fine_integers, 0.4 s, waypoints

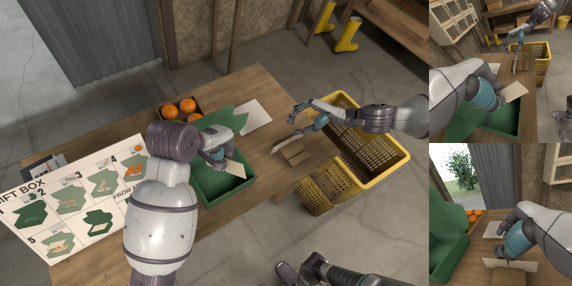R 511 -263 152, 29 62 -73, 95 -30 12, 26, tips 21 35 153, 30 81 154, 6 81 155. L 542 77 256, -27 -5 -96, -35 94 5, 0, tips 21 -50 152, 29 -66 154, 6 -70 153. Base. Camera 353 322 910, 34 -35 -87, -66 -75 5
51107,-26259,15211,-21016,-16107,-9273,2575,2091,3477,15323,2988,8078,15434,605,8108,15463,54206,7670,25618,5115,-28148,34,0,2111,-4973,15207,2920,-6643,15425,637,-7033,15265,0,0,0

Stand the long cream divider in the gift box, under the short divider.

49845,-32041,11484,-21621,-17598,-6136,2588,2107,3421,15324,2986,8083,15432,608,8113,15459,56296,10262,21910,2344,-30731,-525,58,2477,-6699,14526,2888,-5236,14848,582,-6700,15157,2,-1,-1
